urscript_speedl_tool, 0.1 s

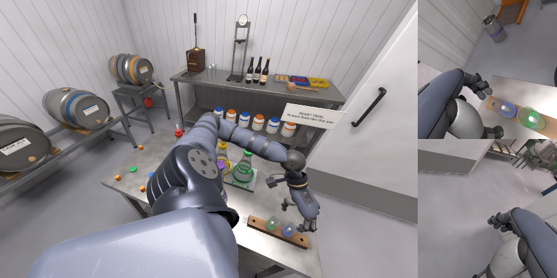R 496 353 -196, 0 100 0, 96 0 27, 96, tips 15 -12 123, 21 106 124, 4 106 125, -13 107 122, -28 104 102. L 302 545 194, 0 100 0, -45 0 89, 53, tips 15 -12 124, 24 -81 125, 7 -80 125, -10 -40 66, -21 -39 60. Head 75 41. Camera 694, 0 66 76, 100 0 0

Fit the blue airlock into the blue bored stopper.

speedl(in_tool([0.000, 0.000, 0.000, 0.00, 0.00, 0.00]), a=5) # right
rq_move(0) # right
set_thumb([0.000, 0.000, 0.000]) # right
set_index([0.000, 0.000, 0.000]) # right
set_middle([0.000, 0.000, 0.000]) # right
set_ring([0.000, 0.000, 0.000]) # right
set_little([0.000, 0.000, 0.000]) # right
speedl(in_tool([-0.005, -0.034, 0.014, -0.02, 0.04, 0.36]), a=5) # left
rq_move(114) # left
set_thumb([0.000, 0.000, 0.000]) # left
set_index([0.000, 0.000, 0.000]) # left
set_middle([0.000, 0.000, 0.000]) # left
set_ring([0.000, 0.000, 0.000]) # left
set_little([0.000, 0.000, 0.000]) # left
set_head([0.00, 0.00])
